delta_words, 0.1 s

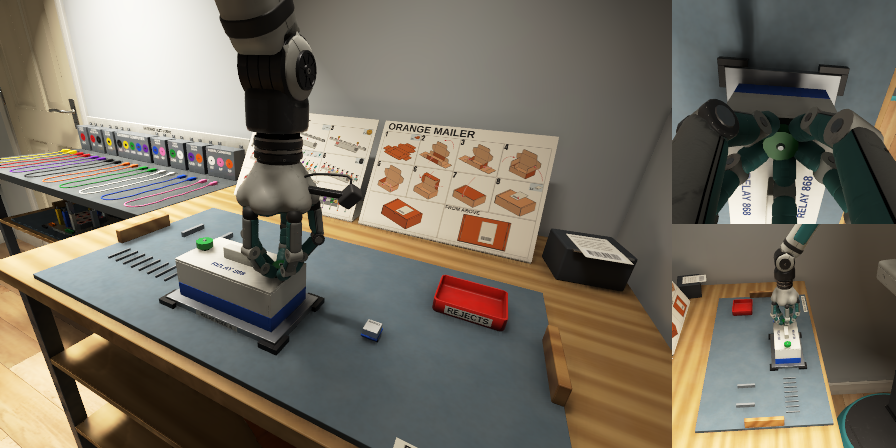R -67 234 405, 0 100 0, -97 0 -25, 18, tips 0 -19 146, 16 -2 146, 8 13 146, -10 14 146, -18 -5 145. Base. Camera 338, 2 38 92, 100 -5 0

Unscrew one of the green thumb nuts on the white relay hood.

R right 3 away 1 ccw 25 close 15t500513493i479502488m493486491r507484491l516505491 B500500500
